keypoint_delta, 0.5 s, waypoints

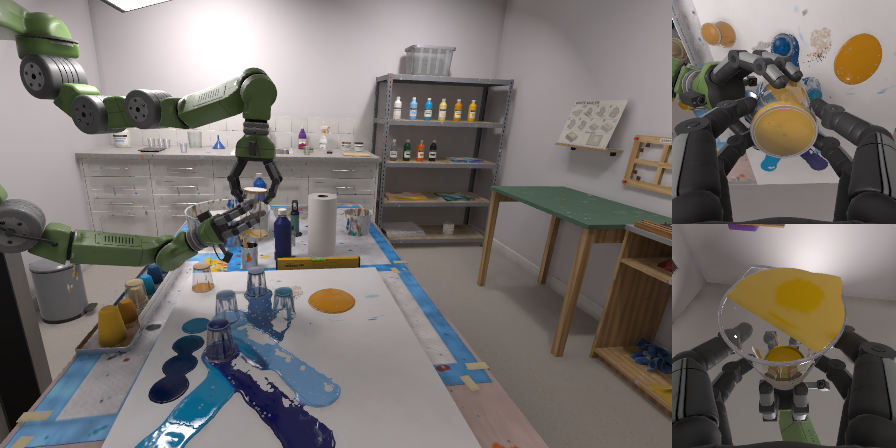R -196 258 882, 88 -47 4, -2 6 100, 58, tips 19 -38 146, 18 36 146, -18 36 146, -18 -37 146. L -193 221 883, -4 100 -6, 100 4 1, 49, tips 19 32 146, 18 -33 146, -18 -31 146, -18 31 146. Base. Camera 559, 1 31 95, 100 -3 0

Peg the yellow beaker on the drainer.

R495501500501500493501499505t500496500i500504501m500504501r500496501 L500500499486499502514501502t500492498i500513497m500513497r500487497 B500500500
